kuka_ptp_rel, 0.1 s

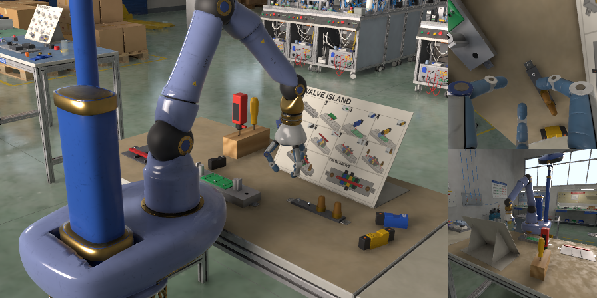R joints -3 20 -18 121 10 40 39, 433 -82 107, 1 1 -100, 50 -87 0, 53, tips 0 -36 139, 29 17 137, -29 17 138. Torso joints 577. Base. Camera -710 -935 716, 67 65 -36, 70 -71 0

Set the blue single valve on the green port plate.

PTP_REL {A1 1.95, A2 2.70, A3 -2.01, A4 -3.72, A5 1.71, A6 1.65, A7 3.47}
GRIP(57.6)
